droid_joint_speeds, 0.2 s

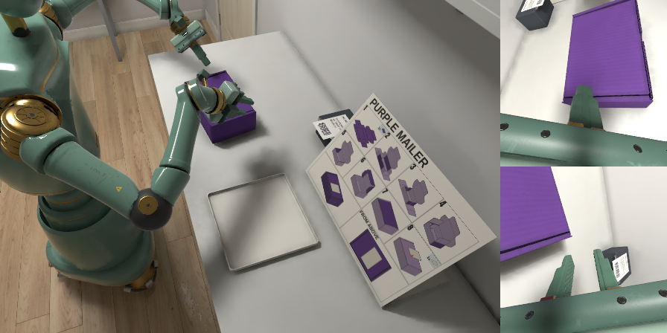R joints 75 47 -57 117 67 -79 -15, 621 -164 146, 74 30 -61, 62 4 78, 30. L joints 105 53 -94 112 100 -44 -30, 569 103 134, 39 -65 -65, -86 -1 -51, 0. Torso joints 224. Base. Camera 393 -888 828, 20 59 -79, 95 -32 0

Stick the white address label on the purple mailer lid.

[-0.35, 0.03, 0.14, -0.51, -0.90, 1.04, -0.61, 0.73, 0.11, -0.29, -0.02, -0.36, 0.49, -0.31, 0.17, 1.00, 0.000, 0.000, 0.000, 0.00]
